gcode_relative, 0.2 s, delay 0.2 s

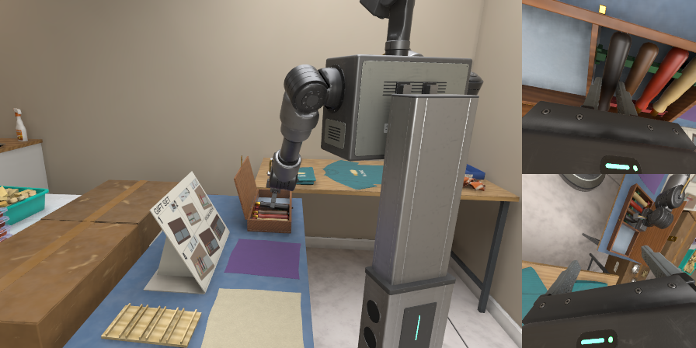R 678 -194 440, -14 43 -89, -28 85 45, 110. L 597 175 64, 5 14 -99, -93 35 0, 27. Base. Camera -805 635 622, 93 -26 -27, -27 -96 1

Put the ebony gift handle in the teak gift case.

T2 G91 G1 X0.3 Y0.6 Z-6.6 A-1.7 B0.9 C0.0 S0.5
